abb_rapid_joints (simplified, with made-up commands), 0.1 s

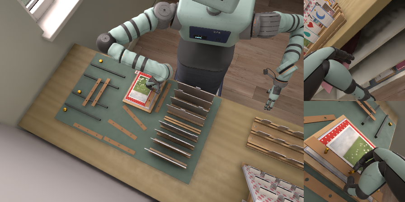R joints 94 69 -82 132 -137 123 -34, 409 -215 820, 13 24 -96, -21 -94 -26, 8, tips 15 24 91, 15 51 92, 5 38 54. L joints -35 43 22 143 58 -66 35, 287 383 721, -1 0 -100, -100 0 1, 81, tips 13 10 103, 18 -89 104, 3 -90 105. Torso joints 140. Base. Camera 839 -5 1832, -34 -19 -92, -26 96 -10
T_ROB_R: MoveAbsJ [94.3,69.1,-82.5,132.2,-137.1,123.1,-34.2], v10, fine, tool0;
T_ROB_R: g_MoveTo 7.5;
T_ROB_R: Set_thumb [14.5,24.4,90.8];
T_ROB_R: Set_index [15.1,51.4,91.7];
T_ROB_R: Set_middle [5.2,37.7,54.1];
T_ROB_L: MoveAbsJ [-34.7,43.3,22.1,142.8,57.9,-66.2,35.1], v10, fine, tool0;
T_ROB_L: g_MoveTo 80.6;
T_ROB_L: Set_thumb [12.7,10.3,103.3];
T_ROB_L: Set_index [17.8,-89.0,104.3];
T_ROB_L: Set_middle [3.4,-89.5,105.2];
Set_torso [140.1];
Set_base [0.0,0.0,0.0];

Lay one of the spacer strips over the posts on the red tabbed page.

T_ROB_R: MoveAbsJ [92.9,68.3,-83.1,131.8,-138.2,122.1,-32.9], v60, fine, tool0;
T_ROB_R: g_MoveTo 0.0;
T_ROB_R: Set_thumb [14.5,27.8,89.4];
T_ROB_R: Set_index [15.0,48.6,90.6];
T_ROB_R: Set_middle [5.2,37.7,54.0];
Set_base [0.1,0.0,0.0];
